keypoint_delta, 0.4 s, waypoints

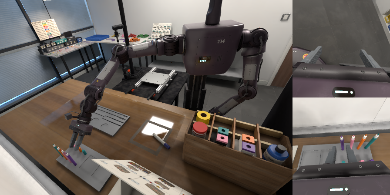R -414 553 386, -36 65 -67, -88 -1 47, 28. L 621 962 834, 68 72 14, 54 -36 -77, 110. Base. Camera 1576, -6 60 80, 100 10 0

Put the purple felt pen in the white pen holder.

R480531467496497497497498499 L500500500 B500500500
